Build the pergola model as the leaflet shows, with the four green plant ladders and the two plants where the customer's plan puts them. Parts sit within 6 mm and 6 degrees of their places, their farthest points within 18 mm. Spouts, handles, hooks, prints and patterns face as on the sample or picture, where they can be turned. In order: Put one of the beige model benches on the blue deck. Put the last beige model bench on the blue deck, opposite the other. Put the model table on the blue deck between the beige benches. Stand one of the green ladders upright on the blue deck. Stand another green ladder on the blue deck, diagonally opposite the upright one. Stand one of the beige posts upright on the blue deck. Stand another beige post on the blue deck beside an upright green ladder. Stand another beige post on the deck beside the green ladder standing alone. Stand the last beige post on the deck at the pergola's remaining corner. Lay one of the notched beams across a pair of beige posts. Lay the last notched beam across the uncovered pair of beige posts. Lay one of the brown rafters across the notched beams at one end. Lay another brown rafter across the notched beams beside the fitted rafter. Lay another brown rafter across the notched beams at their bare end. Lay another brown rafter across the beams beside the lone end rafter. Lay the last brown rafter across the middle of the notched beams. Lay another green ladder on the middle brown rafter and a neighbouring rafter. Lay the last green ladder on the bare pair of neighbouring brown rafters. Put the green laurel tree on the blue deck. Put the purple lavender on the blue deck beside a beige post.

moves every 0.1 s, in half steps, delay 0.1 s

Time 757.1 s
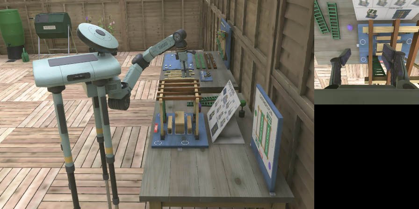C523 R541658747514599498492500400084e464646780

R536514594501500505500
R536530590502502504500
R530550580504502505500
R525568565503500506500
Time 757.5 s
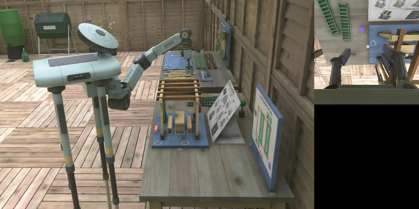C523 R549661767509600498491499400084e467648779

R521586549501500505500
R514594529501502505500e490526517
R505600515503502506500e486524517
R501600505501502505500
